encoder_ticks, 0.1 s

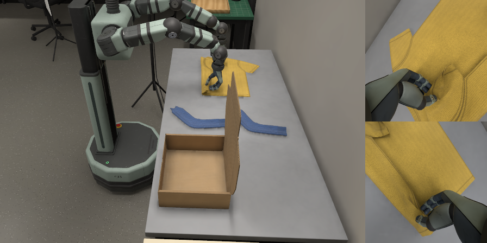R joints 109 0 27 57 41 -51 -23, 550 -133 811, -67 0 -74, 74 0 -67, 13, tips 13 27 104, 17 53 105, 4 53 105, -11 52 102. L joints 108 -5 4 52 4 -53 3, 607 148 809, -55 0 -84, -84 0 55, 15, tips 12 -25 105, 18 -53 105, 3 -53 105, -10 -54 102. Torso joints 652. Base. Camera 458 -1559 1702, -3 78 -63, 100 3 0
3290,2048,2350,2702,2515,1464,1789,13,13,27,104,17,53,105,4,53,105,-11,52,102,3282,1993,2089,2636,2091,1449,2077,15,12,-25,105,18,-53,105,3,-53,105,-10,-54,102,652,0,0,2048

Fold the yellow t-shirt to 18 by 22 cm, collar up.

3291,2048,2350,2685,2505,1481,1790,28,13,18,104,18,61,105,4,62,105,-11,61,102,3252,1990,2082,2563,2090,1426,2076,29,12,-17,105,18,-61,105,3,-62,105,-10,-62,102,652,0,0,2048
